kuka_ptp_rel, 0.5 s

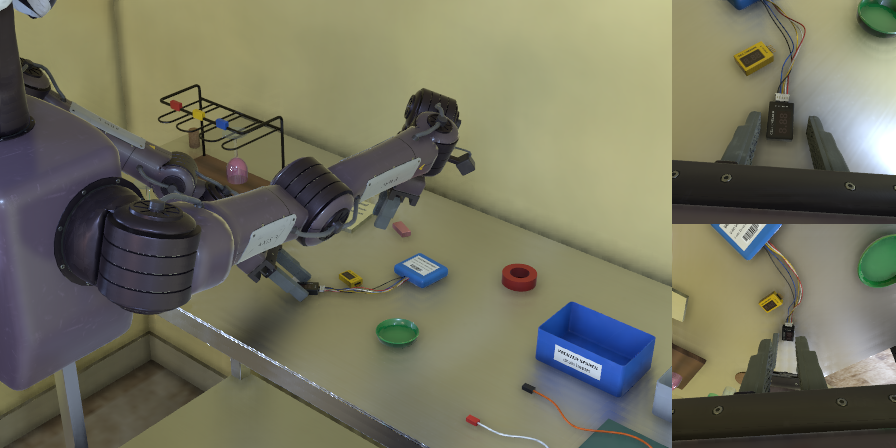R joints 73 -9 22 15 -34 -94 82, 683 -47 159, -12 35 -93, -71 -68 -17, 22. L joints 77 37 -115 83 -11 0 -99, 605 63 16, 43 -57 -70, -79 -61 0, 44. Torso joints 838. Camera -547 -1046 1067, 64 58 -50, 66 -75 -1

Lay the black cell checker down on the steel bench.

R: PTP_REL {A1 -0.60, A2 -0.16, A3 0.42, A4 1.23, A5 -1.76, A6 -0.70, A7 1.52}
L: PTP_REL {A1 5.52, A2 7.60, A3 0.80, A4 10.25, A5 -4.37, A6 -1.51, A7 0.76}
L: GRIP(44.8)
